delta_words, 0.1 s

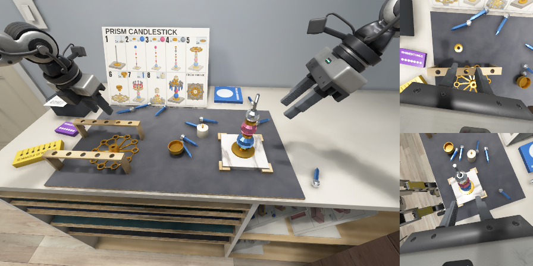R 206 219 317, -48 87 10, 21 1 98, 42. L -297 292 407, 10 95 30, 96 -2 -26, 41. Base. Head 3 44. Camera 411, 0 69 72, 100 0 0

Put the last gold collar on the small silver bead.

R right 36 near 16 tipnear 1 cw 16 tipright 1 L left 9 down 31 away 43 tipnear 2 ccw 9 tipleft 1 E500500
